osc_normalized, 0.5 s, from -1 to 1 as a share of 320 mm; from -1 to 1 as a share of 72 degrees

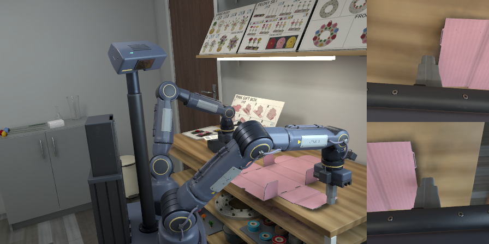R 580 -254 33, -1 0 -100, 28 -96 0, 0. L 415 309 33, 0 0 -100, 28 -96 0, 0. Base. Camera -62 -1096 579, 18 96 -24, 98 -20 -8

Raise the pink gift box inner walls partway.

[-0.014, 0.036, -0.054, 0.000, 0.000, 0.000, 0.99, 0.013, -0.036, -0.053, 0.000, 0.000, 0.000, 1.00, 0.000, 0.000, 0.000]
